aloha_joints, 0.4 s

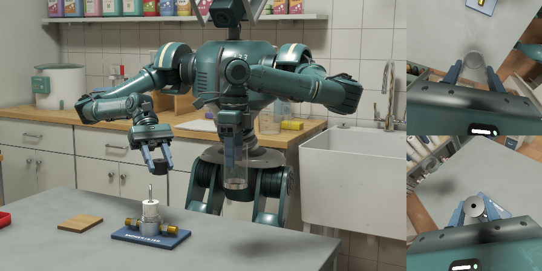R joints 62 35 -70 111 -126 55 20, 501 2 184, 45 59 -67, 80 -60 1, 40. L joints 82 40 -71 90 -97 104 145, 507 210 227, -1 1 -100, -99 -12 0, 56. Torso joints 441. Base. Camera 1613 687 528, -87 -44 -20, -45 89 0
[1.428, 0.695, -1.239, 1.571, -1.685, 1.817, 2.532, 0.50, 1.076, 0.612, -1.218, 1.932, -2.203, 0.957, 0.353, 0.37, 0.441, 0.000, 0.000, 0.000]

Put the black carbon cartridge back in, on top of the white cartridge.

[1.428, 0.695, -1.239, 1.571, -1.684, 1.817, 2.532, 0.42, 1.077, 0.577, -1.213, 1.794, -2.181, 0.908, 0.286, 0.32, 0.441, 0.000, 0.000, 0.000]
